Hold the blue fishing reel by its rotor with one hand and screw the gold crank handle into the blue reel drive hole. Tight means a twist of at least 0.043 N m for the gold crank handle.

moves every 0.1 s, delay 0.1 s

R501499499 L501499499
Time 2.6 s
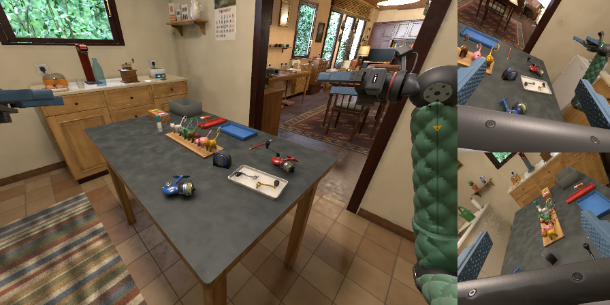C529 R566521388428507569566538565110e640632317 L402524358582507557556471422110e325620258

Re508497495
Re522490487
Re531484480
Re534481478
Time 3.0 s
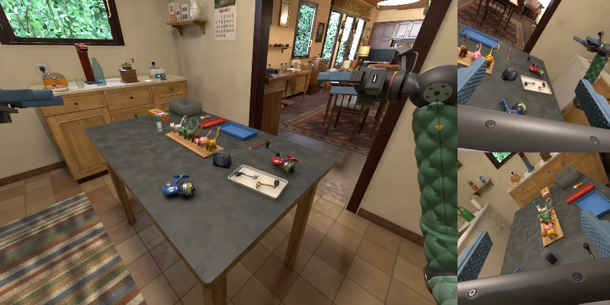C529 R566521388428507569566538565110e644630314 L402524358582507557556471422110e325620258

Re533479478
Re532477478
Re530476479
Re529474479
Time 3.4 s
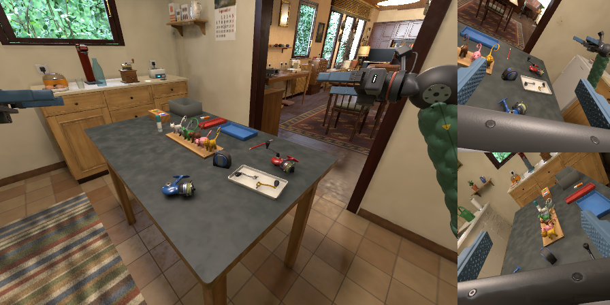C529 R566521388428507569566538565110e658621305 L402525358582507557556471422110e325620258

Re527473479
Re526471479
Re524470480
Re522470481
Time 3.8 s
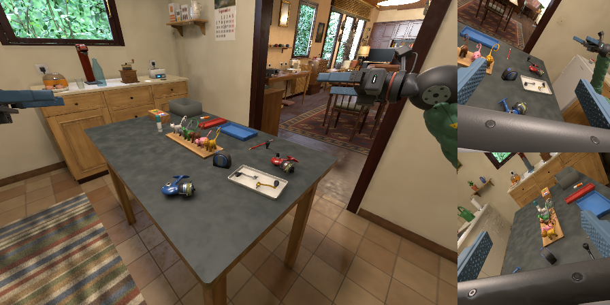C529 R566521388428507569566538564110e671610296 L402525358582507557556471422110e325620258

R500498499e521468482 L500498499
Re519468483
Re517469483
Re515469484
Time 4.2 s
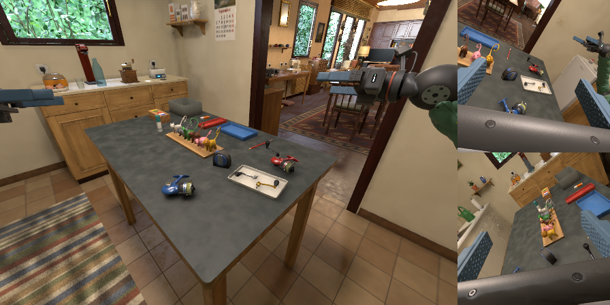C529 R566521389428507569566538564110e680596288 L402524358582507557556471422110e324620258

Re513471485
R500499498e511472487
Re509474489
Re507478491
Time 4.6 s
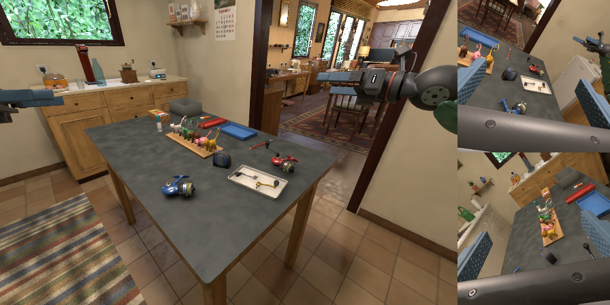C529 R566521389428507569566538565110e686582280 L402524358582507557556471422110e324620258

Re505480493
Re504482494
Re503483495
Re502486497
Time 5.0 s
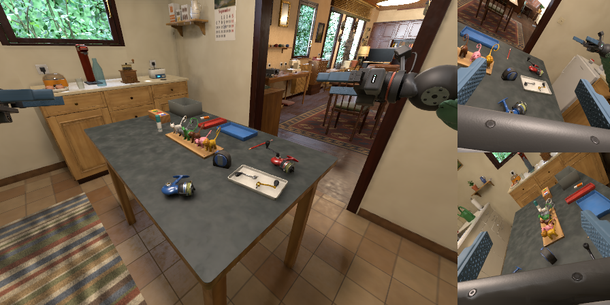C529 R566521389428507569566538564110e690572275 L402524358582507557556471422110e324620259

Re502487497
Re501490499
Re501490499
hold
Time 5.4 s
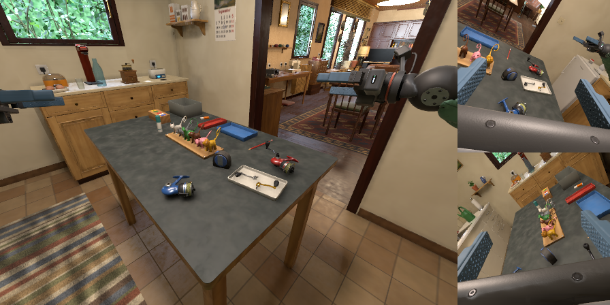C529 R566522389428507569566538565110e691566272 L402524358582507557556471422110e324620258

Re500495502
Re501493500
hold
Re500494501 Le501500502
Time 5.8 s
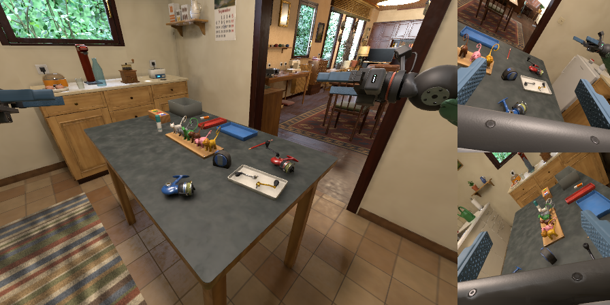C529 R566521389428507569566538565110e692562270 L402524358582507557556471422110e324620259

R500499499
Re500494501 Le501502502
hold
Re500494501 Le501501502
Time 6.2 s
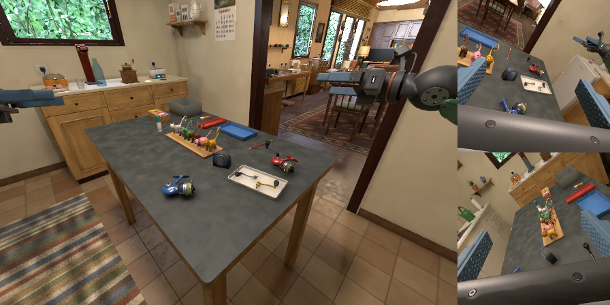C529 R566521389428507569566538565110e692559269 L402524358582507557556471422110e324620259

hold
Re500495502 Le501501502
hold
Re499495501
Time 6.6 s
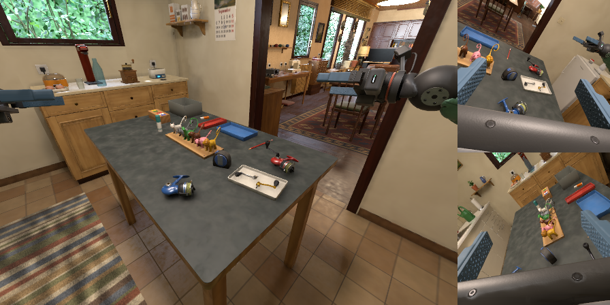C529 R566521389428507569566538564110e692557268 L402524358582507557556471422110e325620259

hold
Re499495501 Le500500501
hold
hold
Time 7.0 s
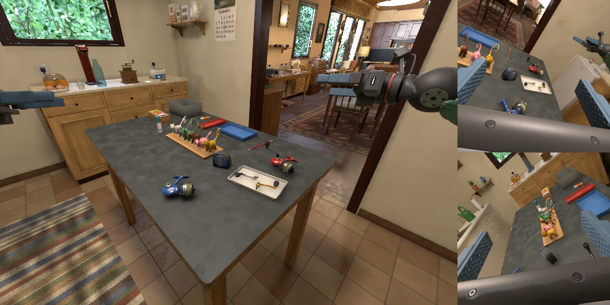C529 R566522389428507569566538565110e692555268 L402525358582507557556471422110e325620258

hold
hold
hold
L506501500500500501500
L513503502499499502500
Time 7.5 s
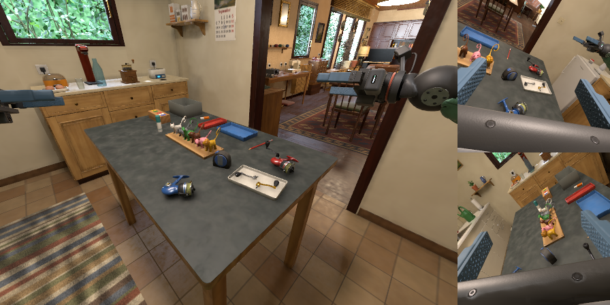C529 R566522389428507569566538565110e692555267 L402524358582507557556471422110e324620258

L524505505498499504500
L534507508497498506500
L544511511496498508500e495476521
Re499498502 L550513512495498509500e500475531
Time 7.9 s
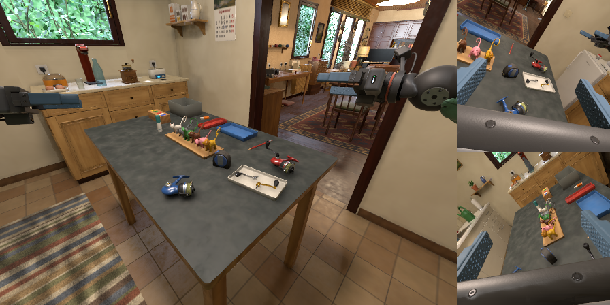C529 R566521389428507569566538565110e692555267 L411527361581513557559472424110e323615261

L553514513495498510500e505478539
L554514513495497510500e511481545
L553515513495497510500e518485551
L554515512494497510500
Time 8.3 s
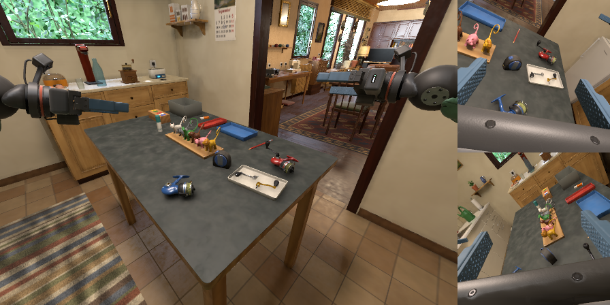C529 R566521389428507569566538565110e692554267 L435534368575529559565475429110e323605275

L554515512494498511500
L553515512494498511500
L552516512493498511500
L551516511493497511500
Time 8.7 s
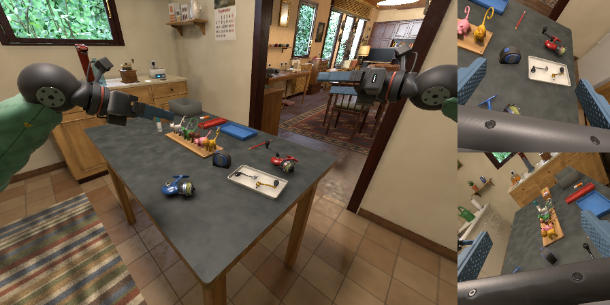C529 R566521388428507569566538564110e692554267 L457541373568545557571479433110e333599297

L552516511492497511500
L551516511492498511460
L550517511491498512460
L550518510491498512460
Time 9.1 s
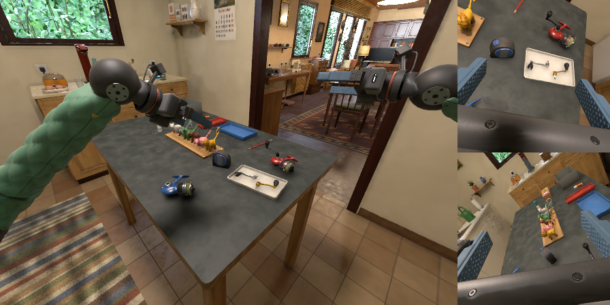C529 R566521388428507569566538564110e692554266 L478548379558562553576483437110e350592319

L550519510491497512460
L550519510490497512460
L548520509489498513460
L548521508488498513460
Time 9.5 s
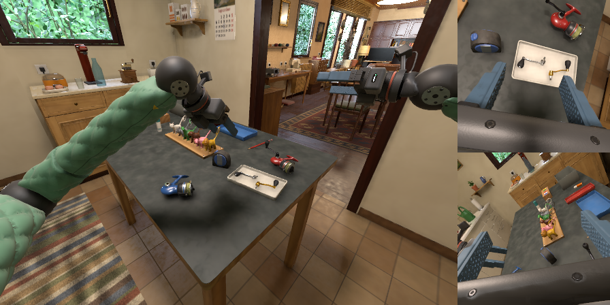C529 R566521388428507569566538564110e692554266 L499557384544578545581488443056e370584337

L547521508487498514481
L548522507486498515500e554462527
L547524506484498515500e547448522
Re498497503 L543525505483497515500e548446518
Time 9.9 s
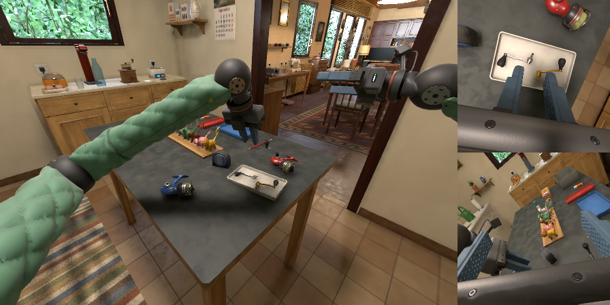C529 R565521388428507569566538564110e691554266 L519567387525592529584494446026e392574349

Re499499502 L542528503480497517500e555446516
L538530502478497517500e560447512
L533529499475497517500e562451508
L525530497474497516500e563462505
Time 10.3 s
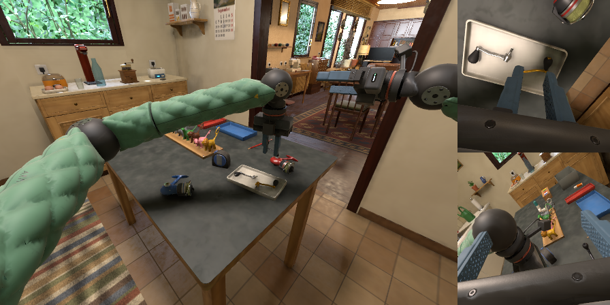C529 R565521388428507569566538565110e691553266 L536579389501600500587499451026e412550356

L516526495476497514500e555475502
L510521494479498511500e547483500
L505515494484498508500e537491500
L501508496490499505500e525498500
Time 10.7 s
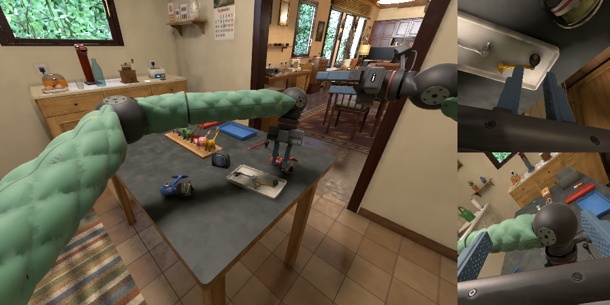C529 R565521388428507569566538564110e691553266 L542590388483593466589500454026e433537357

L499503497e515504501
L499500498499500501500e511505501
Le509504501
hold
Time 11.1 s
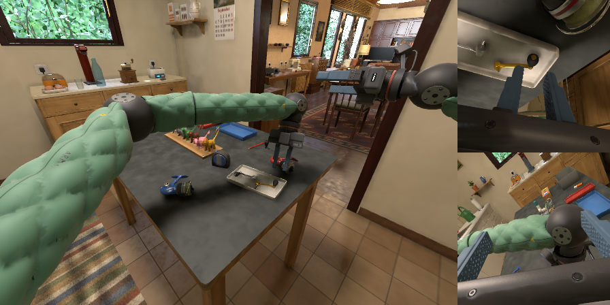C529 R565521388428507569566538565110e691553266 L542592387480590461589500455026e437535357

L499499499
L497504497e504502500
L495509494e502500500
L493516491e501498500
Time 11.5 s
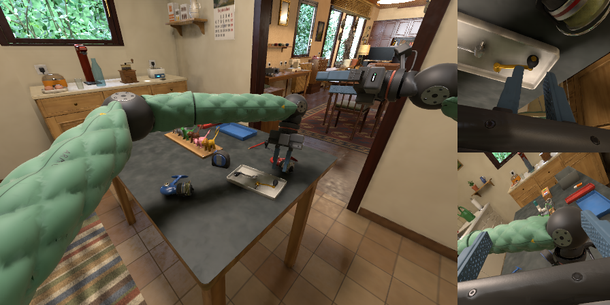C529 R565521388428507569566538565110e691553266 L542594386480590461589500455026e437535357

L493520489e498502500
L493520489e498507501
L495516491
L497510494
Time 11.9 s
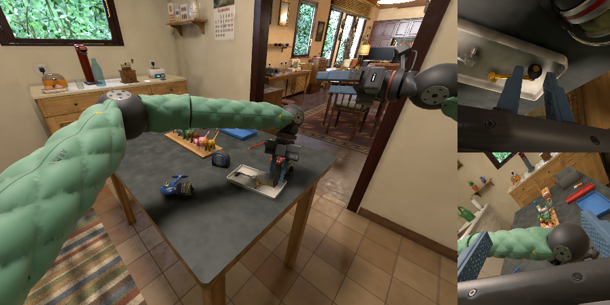C529 R565521388428507569566538565110e691553266 L540602383480590461589500455026e434534356

L498506496
L498501498
L498500498
L499499499500500500474
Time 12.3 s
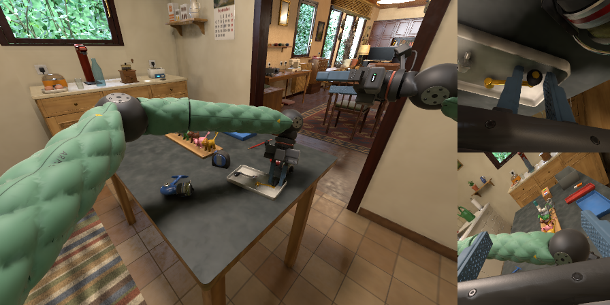C529 R565521388428507569566538565110e691553266 L539604382480590461589500455026e433535357

L499499499
hold
hold
L498498499
L497492500
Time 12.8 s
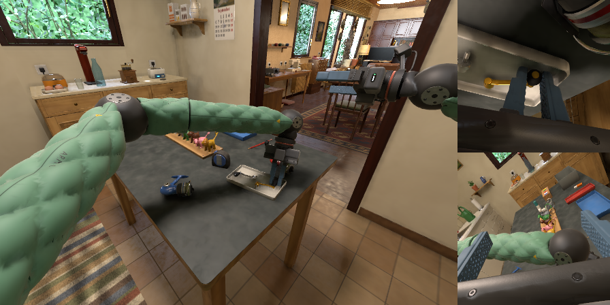C529 R565521388428507569566538565110e691553266 L539604382480590461589500455018e433536357

L495483501
L493470502502501499500
L492461503503502498500
L493452504507505496500
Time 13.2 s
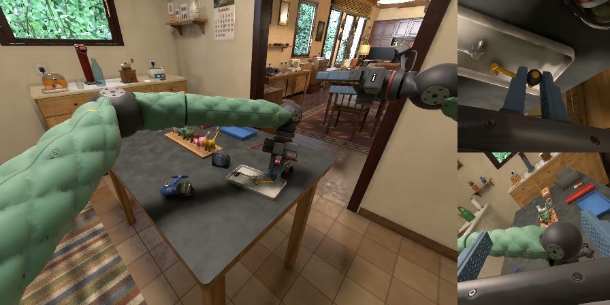C529 R565521388428507569566538565110e691553266 L537597382480591462589500454018e431532356

L494450505509507494500
L496458504509507494500
L497469503507505496500
L498483501504502498500
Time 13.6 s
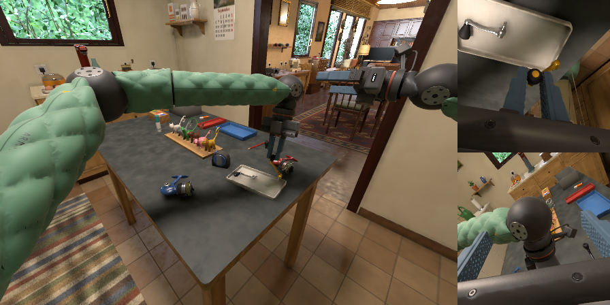C529 R565521388428507569566538565110e691553266 L535579385484595475585500447018e426521353

hold
L499499499
hold
hold
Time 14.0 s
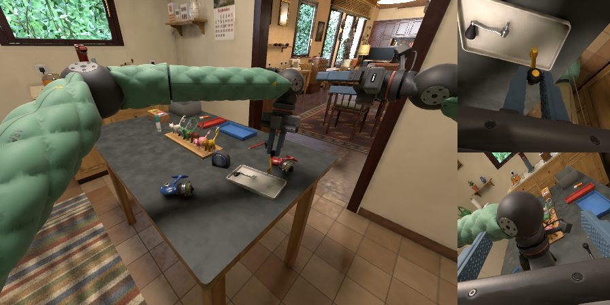C529 R565521388428507569566538565110e691553266 L535576385485596477584500446018e425519352

hold
L498498498
L498497498
hold
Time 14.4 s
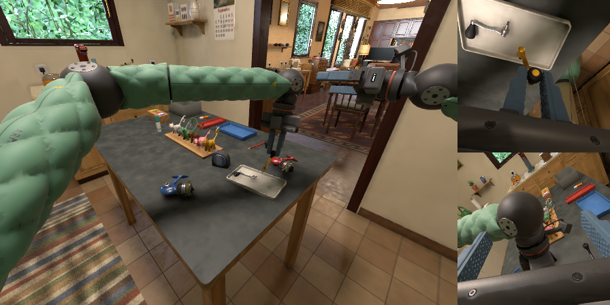C529 R565521388428507569566538565110e691553266 L535576385485596477584500446018e424519352

L499497498
hold
hold
hold
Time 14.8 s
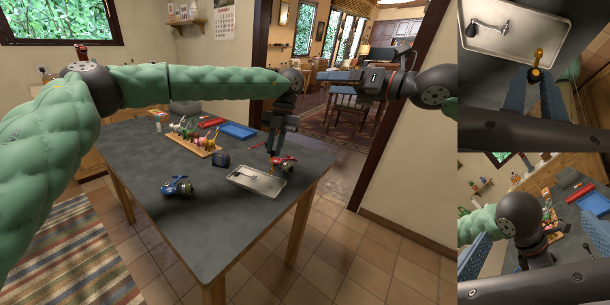C529 R565521388428507569566538565110e691553266 L535576384485596477584500446018e424519352

hold
hold
hold
hold
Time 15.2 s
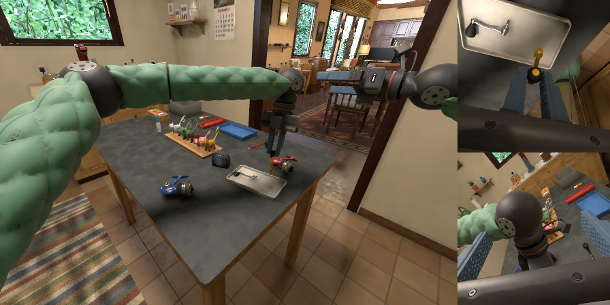C529 R565521388428507569566538565110e691553266 L535576385485596477584500446018e424519352

hold
hold
hold
R493501498500499499500 L493494498503502498500
